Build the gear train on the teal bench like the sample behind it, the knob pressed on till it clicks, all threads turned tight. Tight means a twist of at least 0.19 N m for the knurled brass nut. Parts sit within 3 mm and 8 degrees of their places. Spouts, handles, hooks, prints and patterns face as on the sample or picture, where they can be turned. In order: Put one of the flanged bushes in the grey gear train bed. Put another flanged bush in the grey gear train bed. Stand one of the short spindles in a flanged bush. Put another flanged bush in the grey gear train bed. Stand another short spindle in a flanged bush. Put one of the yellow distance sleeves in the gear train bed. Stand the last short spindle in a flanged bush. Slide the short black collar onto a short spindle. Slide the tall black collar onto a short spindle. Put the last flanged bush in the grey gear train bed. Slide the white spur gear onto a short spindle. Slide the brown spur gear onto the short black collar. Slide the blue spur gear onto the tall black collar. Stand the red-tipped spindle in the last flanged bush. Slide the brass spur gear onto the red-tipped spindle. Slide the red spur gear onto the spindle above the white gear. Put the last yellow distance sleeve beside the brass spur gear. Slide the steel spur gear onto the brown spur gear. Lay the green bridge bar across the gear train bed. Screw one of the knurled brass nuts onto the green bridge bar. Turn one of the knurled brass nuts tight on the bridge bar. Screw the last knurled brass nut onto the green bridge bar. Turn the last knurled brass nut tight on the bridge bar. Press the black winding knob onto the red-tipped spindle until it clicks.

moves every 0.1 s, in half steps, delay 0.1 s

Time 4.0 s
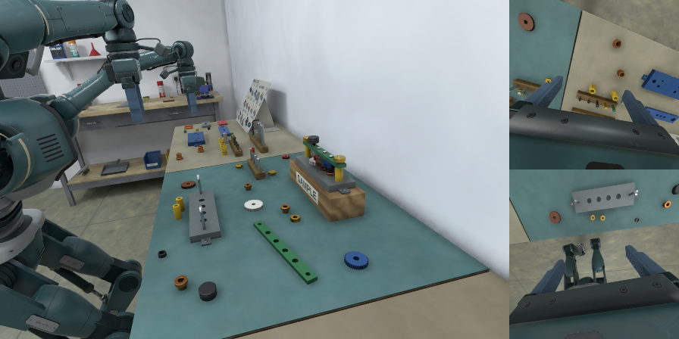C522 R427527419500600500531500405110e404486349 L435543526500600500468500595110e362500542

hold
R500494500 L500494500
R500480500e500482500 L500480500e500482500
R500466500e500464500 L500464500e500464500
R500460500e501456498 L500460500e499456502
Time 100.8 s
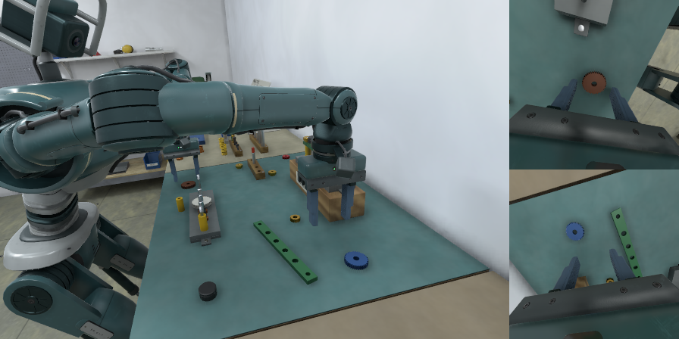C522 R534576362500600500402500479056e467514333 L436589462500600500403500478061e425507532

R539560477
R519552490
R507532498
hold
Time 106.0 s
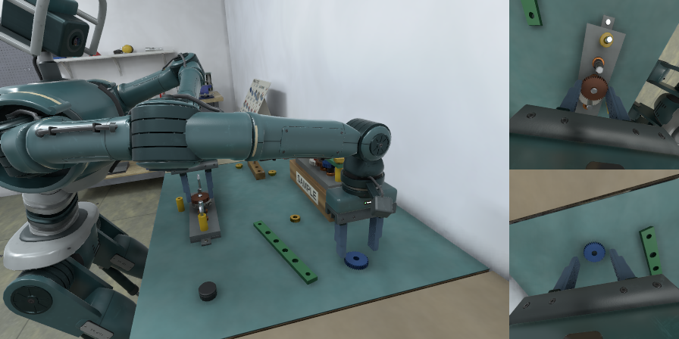C522 R541588358500600499402500479056e470521338 L458581408500600500403500478044e447505479

L500512500
L500512500
L500512500
L500512500
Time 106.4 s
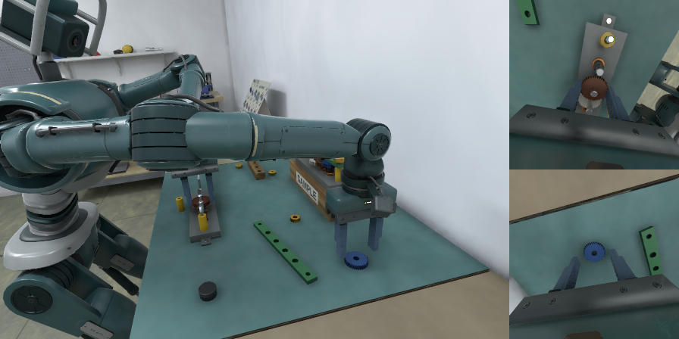C522 R541588358500600499402500479056e470521338 L458583408500600500403500478044e447506479

L500512500
L500510500
L500508500
hold
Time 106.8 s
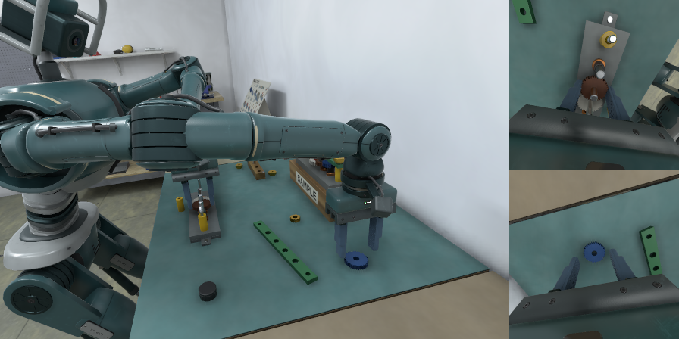C522 R541588358500600499402500479056e470521338 L458586408500600500403500478044e448507479

hold
R500514500 L500502500500500500510
R500524500
R500526500
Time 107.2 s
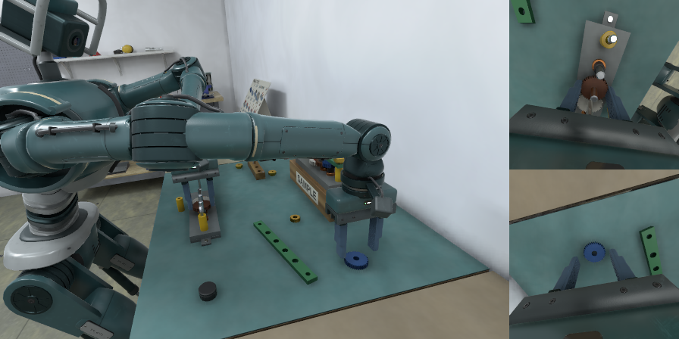C522 R541590358500600499402500479056e470522338 L458586408500600500403500478052e448508479

R500518500
R500512500
R500510500
hold
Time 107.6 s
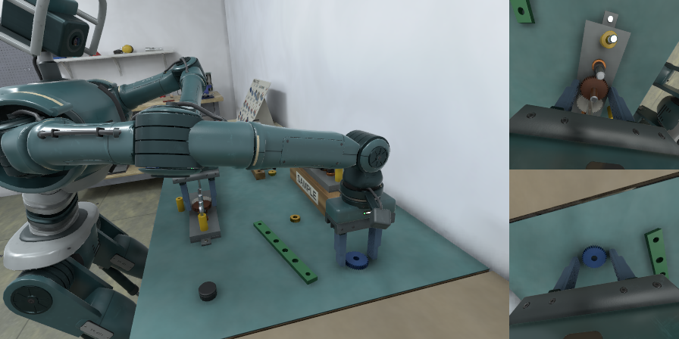C522 R541594358500600499402500479056e470524338 L458586408500600500403500478054e448508479

hold
R500498500500500500460
R500498500500500500460
R500500500500500500460
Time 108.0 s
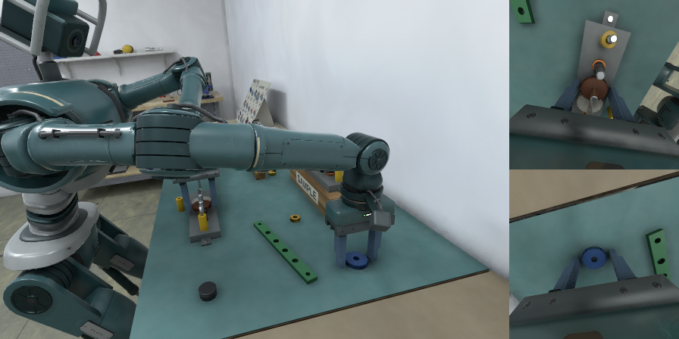C522 R541594358500600499402500478049e470524338 L458586408500600500403500478054e448508479

R500500500500500500460
R500500500500500500490
R500500500500500500490
R500498500500500500490 L500496500
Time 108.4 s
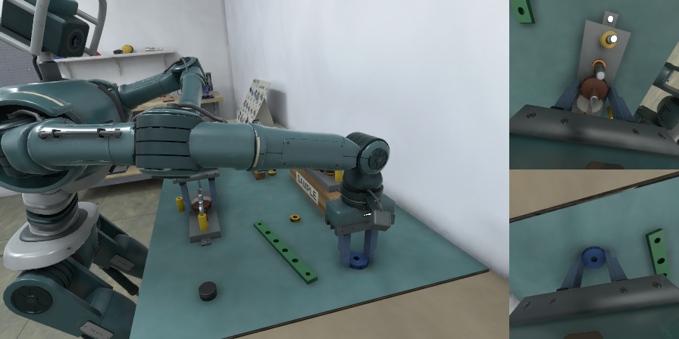C522 R541594358500600499402500478040e470524338 L458586408500600500403500478054e448508479

R500478500 L500478500
R496454502 L502458501
R484430507 L502448507
R470416514 L506448521500500500471
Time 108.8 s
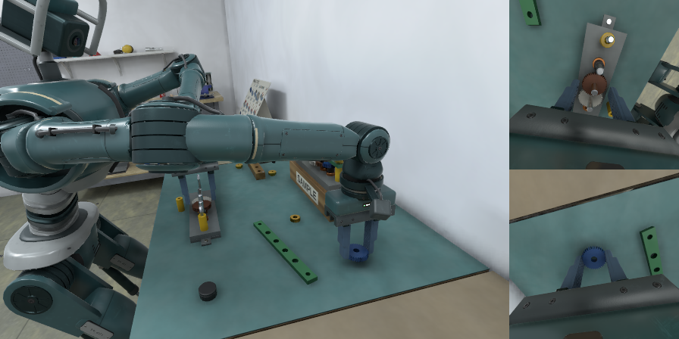C522 R540585358501600499402500479040e469519336 L459579409500600500403500477054e447504480

R453420523e473446463 L519458549e488474547
R435432532 L533470581
R419450540 L539480598
R411466543 L539486604
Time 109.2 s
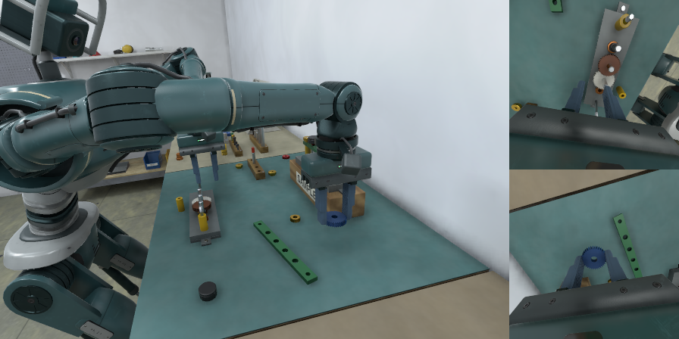C522 R527571365501600499402501479040e462509327 L465571424501600499403500478025e444500494

R408482544 L542488604
R405492544 L542490604
R405498544 L540492602
R407500545e481488482 L540492602
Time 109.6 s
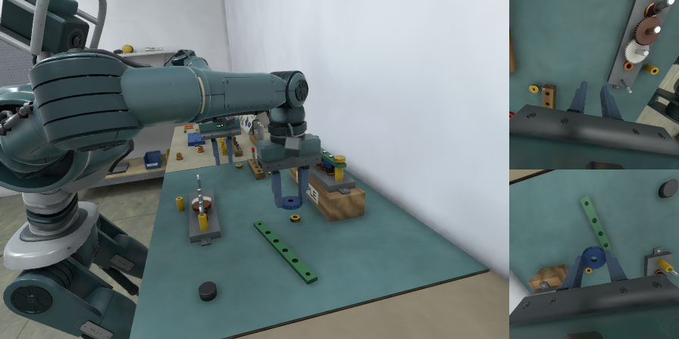C522 R507568375501600499402501479040e456507320 L474569446500600499403500478025e438502511

R405502547e486486489 L542492604
R405502547e489488491 L541492605
R407502545 L542494604
R407502545 L540496602
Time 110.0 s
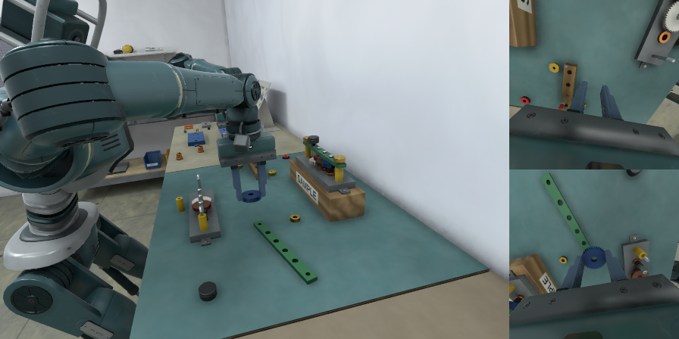C522 R487568385501600499402501479040e454504318 L483568468500600499403500478025e432504523

R407504545 L539498598e479506529
R407508545 L535502590
R413512540 L528510564
R424518536 L515518538
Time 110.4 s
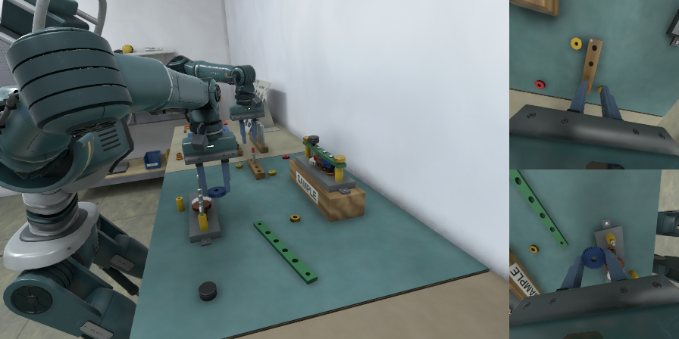C522 R468570395501600499402501479040e456501322 L490568487500600499403500478025e429507528

R450524524e514492527 L507512516
R473526514 L502504504
R491518505
hold
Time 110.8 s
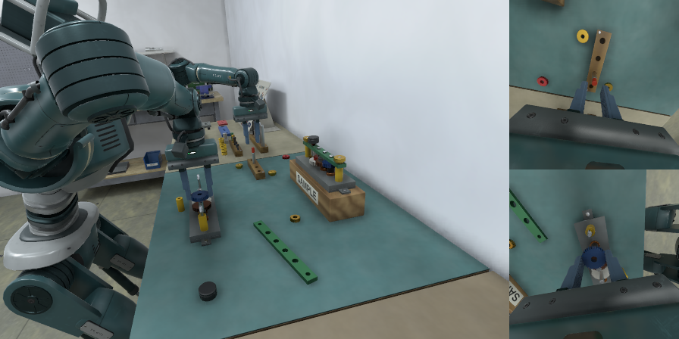C522 R461575399500600499402500479040e459501326 L491570489500600500403500478025e428507529

hold
hold
R500502500
R500506500
R500508500
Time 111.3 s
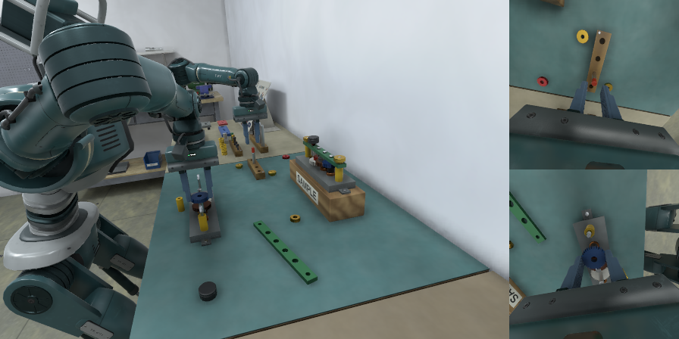C522 R461575399500600500402500479040e459501326 L491570489500600500403500478025e428507529

R500510500
R500512500
R500512500
R500512500
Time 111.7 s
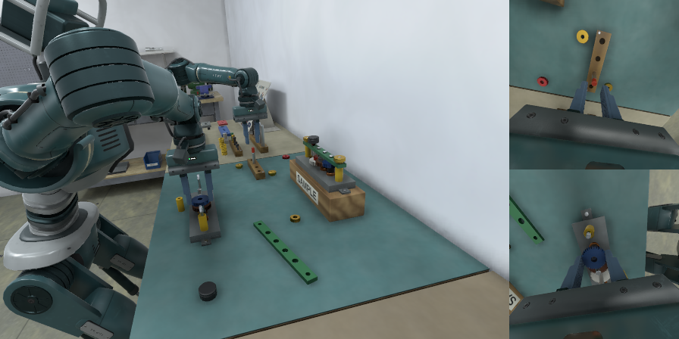C522 R461578399500600500402500479040e460502327 L491570489500600500403500478025e428507529

R500512500
R498512499
R500512500
R500510500
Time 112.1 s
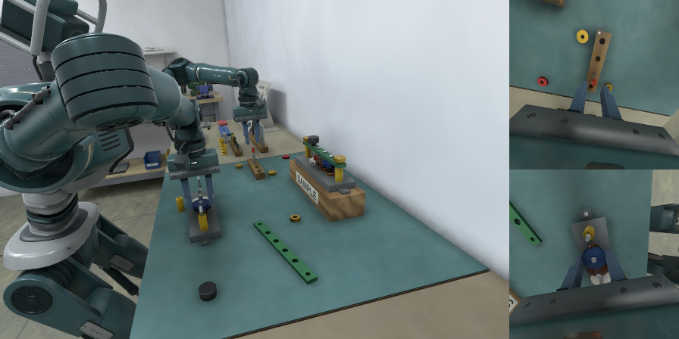C522 R461580399500600500402500479040e460503327 L491570489500600500403500478025e428507529

R500510500
R500512500
R500512500
R500510500
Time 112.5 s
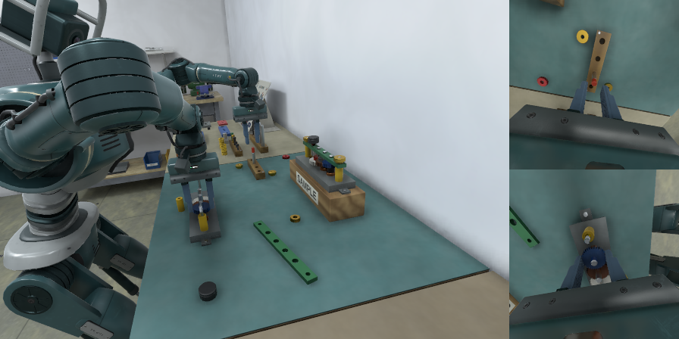C522 R461583399500600500402500479040e461504328 L491570489500600500403500478025e428507529

hold
hold
R500502500500500500510 L500502500
L500512500
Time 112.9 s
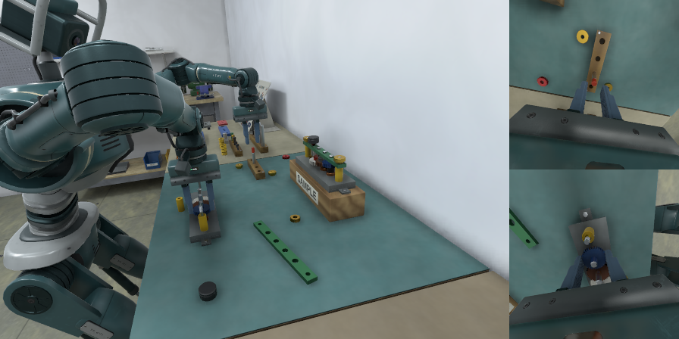C522 R461583399500600500402500479045e461505328 L491570489500600500403500478025e428507529

L502524501
L500530503
L502532501
L500530500
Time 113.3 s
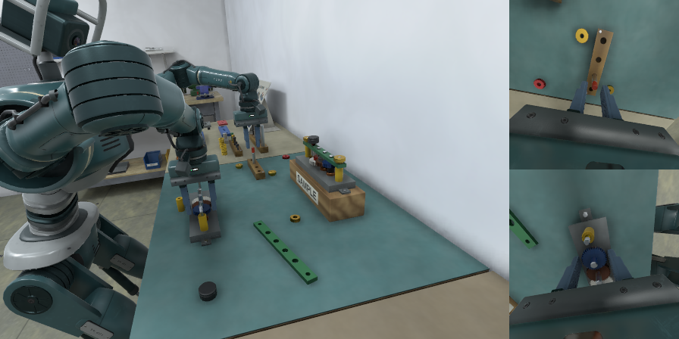C522 R461584399500600500402500479050e461505328 L492576489500600500403500478025e429510529

L500524500
L500516500
L500510500
hold
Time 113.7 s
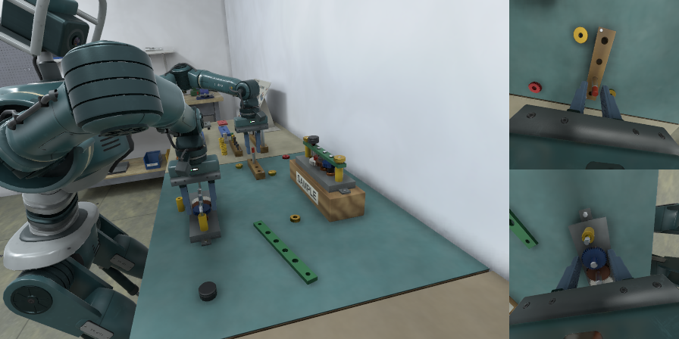C522 R461584399500600500402500479050e461505328 L492580489500600500403500478025e430512529

hold
L500500500500500500475
hold
hold
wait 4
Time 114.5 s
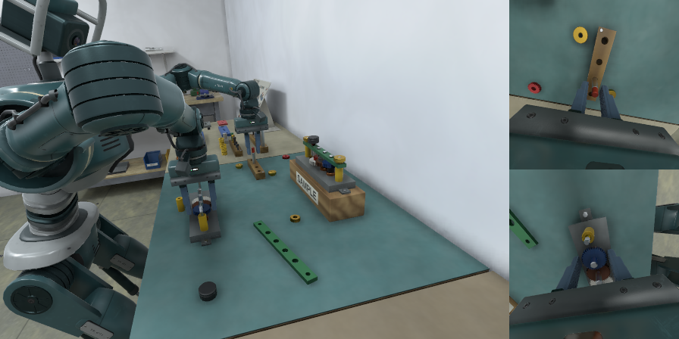C522 R461584399500600500402500479050e461505328 L492580489500600500403500478014e430512529

hold
R500496500 L500496500
R500482500 L500482500
R503464500 L498468499
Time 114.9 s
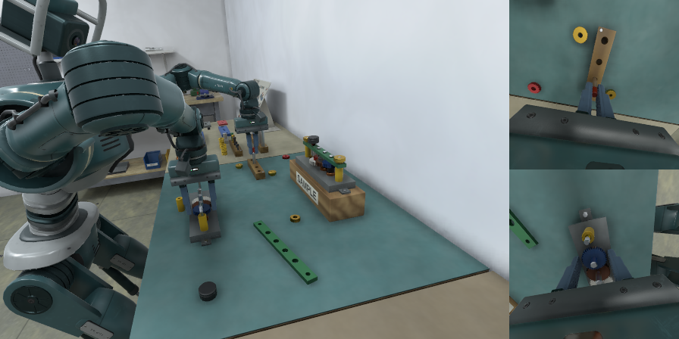C522 R461583399500600500402500479050e461504327 L491579489500600500403500478009e429511529

R511454499e486478489 L493460487
R528452500500500500488e486478491 L483462471
R557458500e493486497 L469470444
R580466500 L457480423
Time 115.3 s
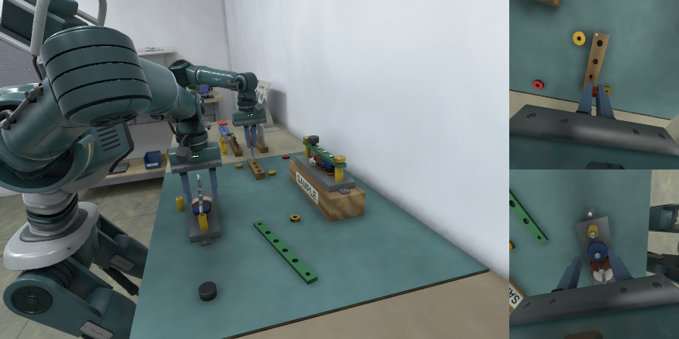C522 R465573399500600500402500479044e458500326 L489571485501600500403501477009e429507528

R591472499 L448488412
R595478500 L446494407e516478471
R597480501 L448496409e518476465
R595484500 L448498409
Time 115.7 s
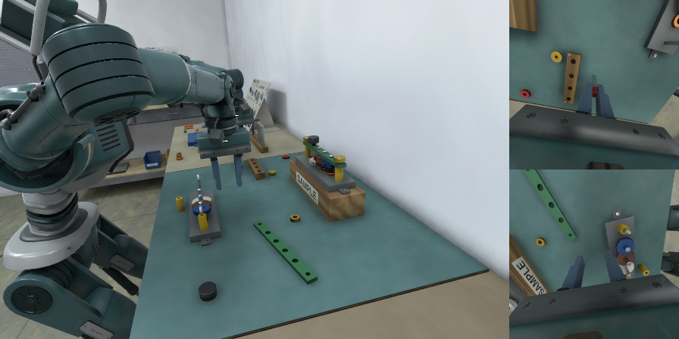C522 R485567398500600500402500479038e461501329 L478569466501600500403501478009e432503522

R592488500 L446498407
R584492498 L447500410
R562500499e512502523 L447502410
R541508500e507500516 L448502409
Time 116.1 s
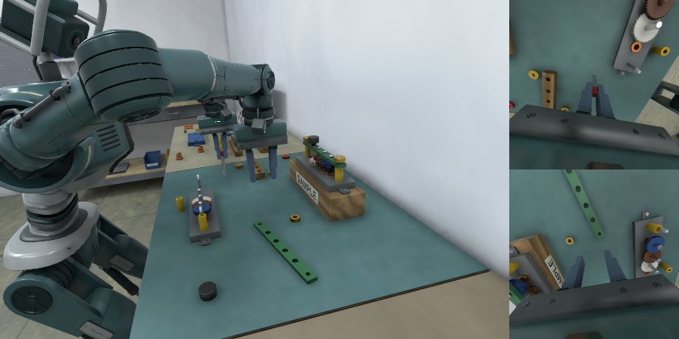C522 R503565397500600500402500479038e464502335 L466569446501600500403501478009e437499512

R520508501 L450504413
L455508422
L469516446
L481520469
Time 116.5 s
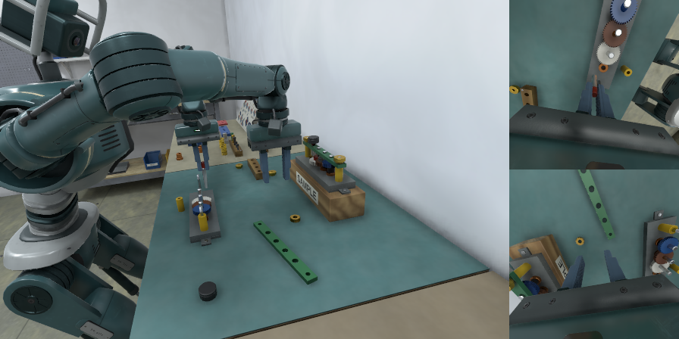C522 R507566397500600499402500479038e465502336 L456570429500600500403500478009e441498500

L494514488
L498506496
hold
hold
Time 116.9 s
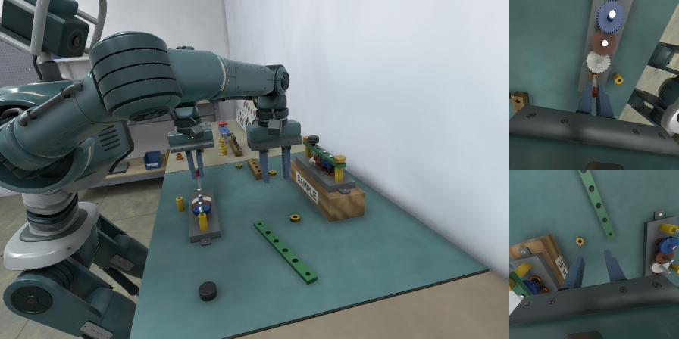C522 R507566398500600500402500479038e465502336 L454573426500600500403500478009e442499498

hold
L502502501
L502506501
L500510500
L500512500
L500512500
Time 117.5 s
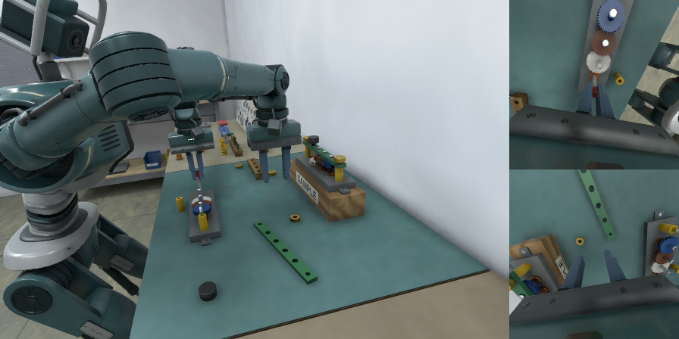C522 R507566398500600500402500479038e465502336 L454574426500600500403500478009e443500498

L500512500
L500512500
L500512500
L500510500
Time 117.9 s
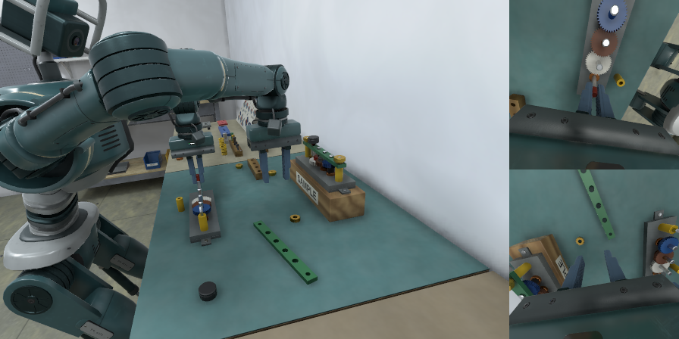C522 R507566397500600500402500479038e465502336 L454577426500600500403500478009e443501498

L500510500
L500512500
hold
hold
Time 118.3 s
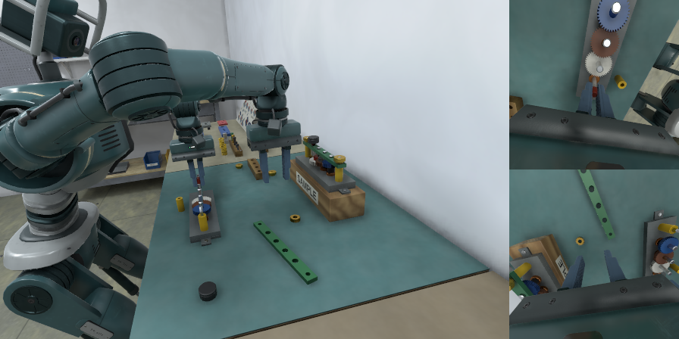C522 R507566397500600500402500479038e465502336 L454579426500600500403500478009e444502497

hold
R502498523500496500500 L500500500500500500511
R504496549500490500500 L500496500
R504496578500484500500 L500478500
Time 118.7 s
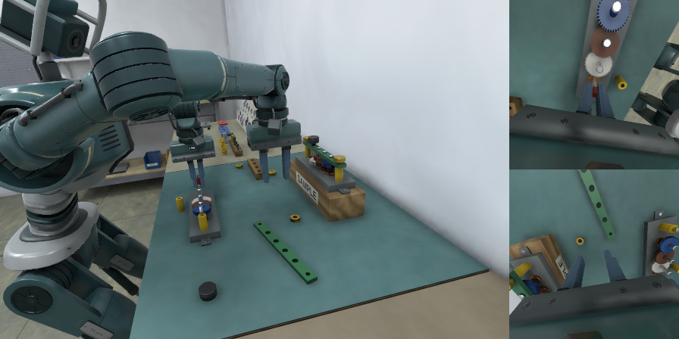C522 R507566401500600500403500477038e467502340 L454579426500600500403500478015e444502497

R504494596500480500500 L501456506e487472507
R505494607500478500500 L503440525500496500500
R507492609501478498500 L504436549500494500522
R505494607501478498500 L507448578500492500500
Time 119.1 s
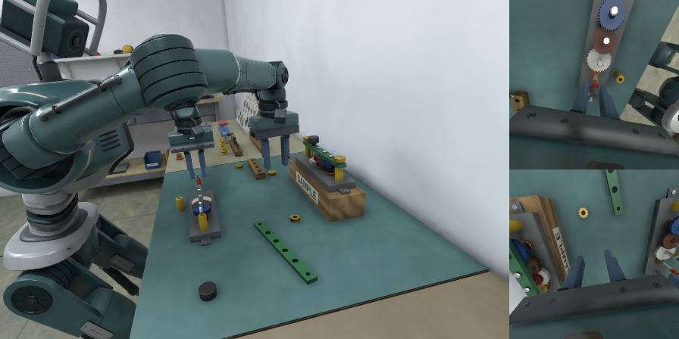C522 R509565421500600499407500463038e472503359 L455569430501600500403501476024e439496503

R505496605501478498500 L509460597500492500500
R505500602500480500500 L508472607500490500500
R506502595500482500500 L509478610502490501500
R503508572500486500500 L510482611502490501500e439506579
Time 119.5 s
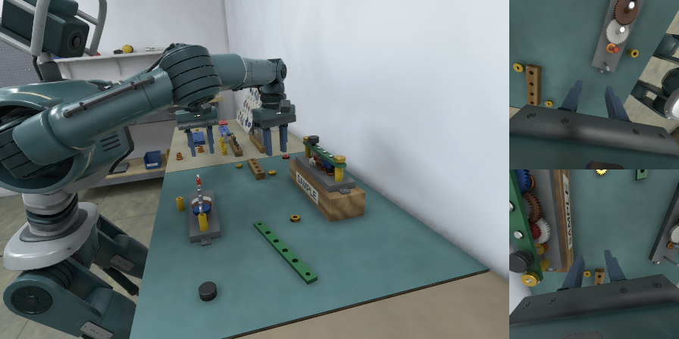C522 R510564443500600500414500449038e472507382 L457561451501600499405501469042e428496523

R503512547501490498500 L510486611502492501500e435508574
R502508523501494498500 L510488611500492500500e433514567
L510486611500490500500
L510486611502490501500
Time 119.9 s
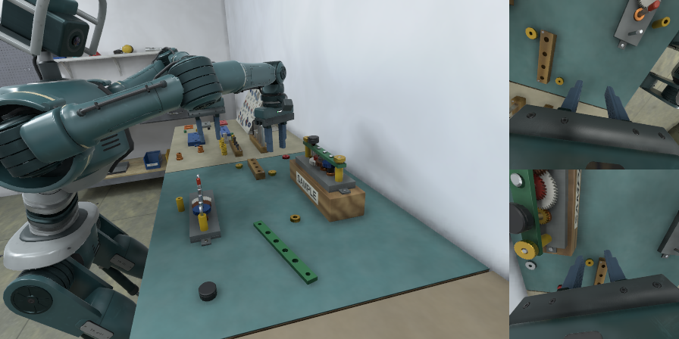C522 R511565452501600500418500443038e470509389 L459558475500600499407500463042e414499538

L510486611502490501500
L512486613501490498500
L510486611501490498500
L510486611502492501500e453512523
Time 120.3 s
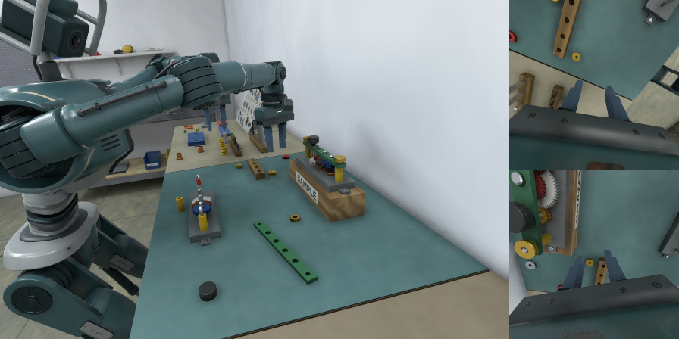C522 R511565452501600500418501443038e470509389 L462555499501600499410500456042e402504547

L510486611502492501500
L512486613501490498500
L510488611501490498500
L510488611502490501500
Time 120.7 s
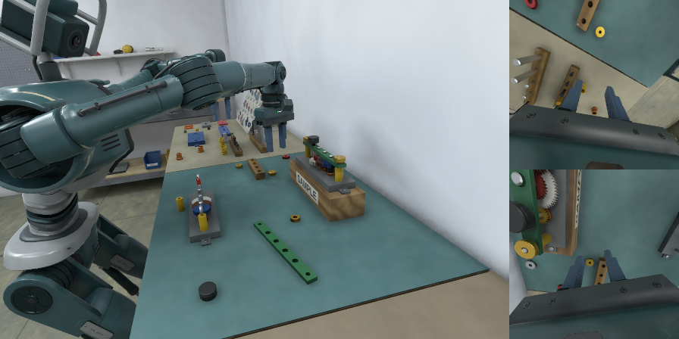C522 R511565452501600500418501443038e470509389 L464552523501600499413500450042e394507550

L511488610502490501500
L511492607502492501500e494500501
L510496601501492498500e500500500
L508500579501494498500e506502499
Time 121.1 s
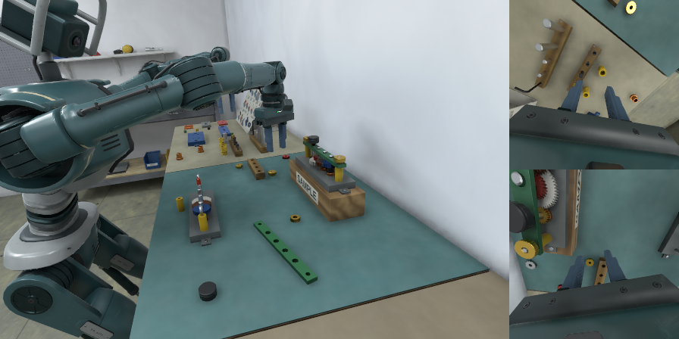C522 R511565452501600500418501443038e470509389 L466551546500600499417499445042e393508551

L506508553503496500500e506502499
L504506524
L502502507500498500500
hold
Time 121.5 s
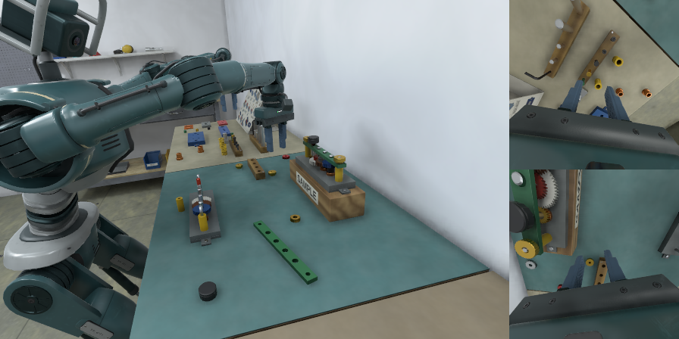C522 R511565452501600500418501443038e470509389 L467551556500600500418500443042e394509551

hold
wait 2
L501500498
hold
L501500498
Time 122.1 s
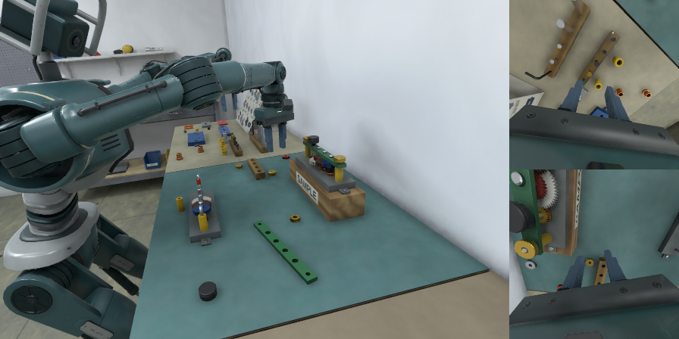C522 R511565452501600500418501443038e470509389 L468551556500600500418500442042e394508551

hold
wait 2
B500500496
B501500484
B503500468
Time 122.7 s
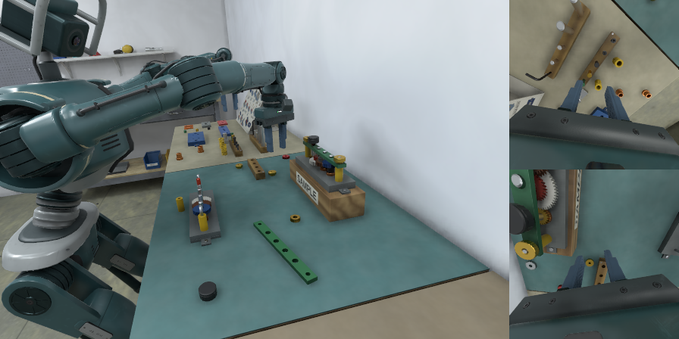C522 R512565450501600500417501444038e470509387 L470551554500600499417500444042e396509550

B504501452
B505501440
B505501433
R500500500 B505501431
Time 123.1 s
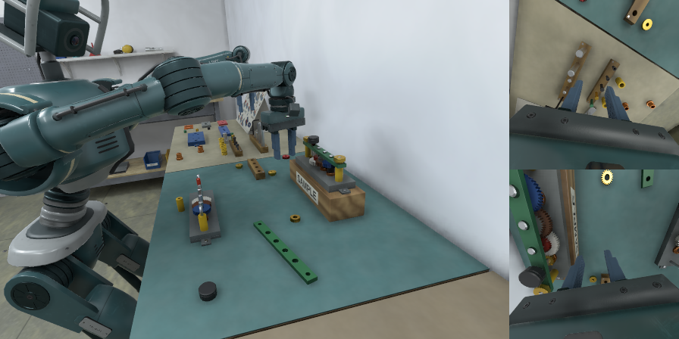C522 R517565427501600500409501459038e465509372 L493551537500600499409500458042e420508545

B505501434
B505501441
B504500454
B502500468
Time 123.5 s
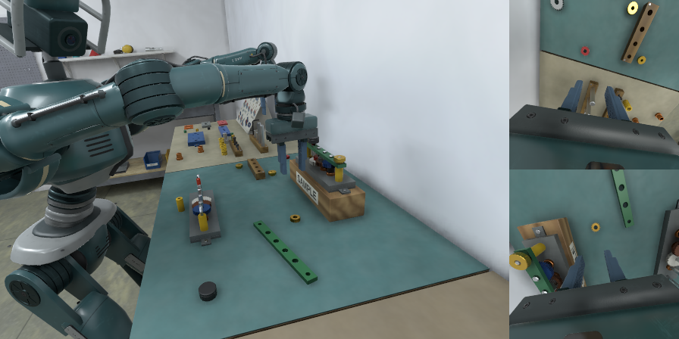C522 R518566402501600500403501476038e457509357 L514551515500600500403500475042e443508536

B501500485
hold
hold
hold
